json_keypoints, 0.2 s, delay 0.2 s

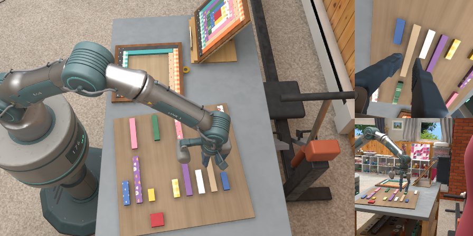R 682 -32 83, -6 -3 -100, -94 -32 6, 28. Base. Camera 693 -458 1163, -12 47 -88, 98 18 -4
{"arm": {"points": [688.8, -28.9, 202.3, 704.3, -24.3, 81.0, 659.0, -39.8, 84.1]}, "base": [0.0, 0.0, 0.000]}

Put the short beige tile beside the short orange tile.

{"arm": {"points": [689.6, -29.2, 158.6, 705.0, -24.6, 37.3, 659.7, -40.0, 40.5]}}
